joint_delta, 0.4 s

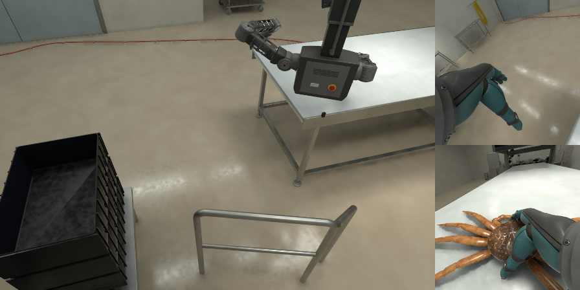R joints 75 9 -104 46 -149 56 -34, 797 -127 882, 58 27 -77, 44 -90 2, 96, tips -1 -12 121, 24 116 117, 3 125 118, -14 123 114. L joints 4 117 0 125 84 -96 129, 398 476 1131, 10 -4 -99, 6 -100 4, 96, tips 15 12 123, 21 -106 124, 4 -106 125, -13 -107 122. Torso joints 366. Base. Camera -1698 212 2171, 67 19 -71, 28 -96 0

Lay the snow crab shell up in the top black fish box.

R500499500500500500500493t505554500i498485506m501486506r501484508 L500500501500500500500500 B500500500
